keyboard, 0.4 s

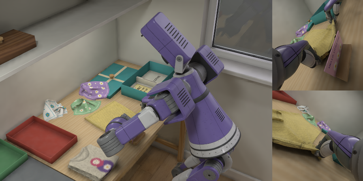R 48 1259 1656, -22 97 13, -82 -26 51, 0, tips 13 39 125, 21 49 125, 4 51 125, -13 47 122. L -73 1260 1434, -2 100 5, 25 6 -97, 0, tips 13 -42 124, 21 -45 124, 5 -53 126, -13 -47 122. Base. Camera 1281, 0 55 83, 100 0 0

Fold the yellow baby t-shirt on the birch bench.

R> z31 thumb -4 -50 16 index 2 41 11 middle -1 28 5 ring 1 19 0 L> z30 thumb -3 47 15 index 3 -38 10 middle 0 -28 5 ring 1 -19 0
